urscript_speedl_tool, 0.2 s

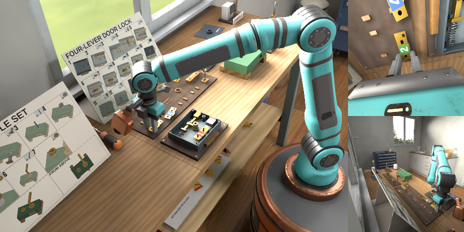R -129 859 934, 1 100 0, 81 -1 -59, 24. Camera 1737, -3 65 76, 100 5 0

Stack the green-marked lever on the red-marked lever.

speedl(in_tool([0.000, 0.021, -0.091, 0.17, -0.17, 0.00]), a=5)
rq_move(255)
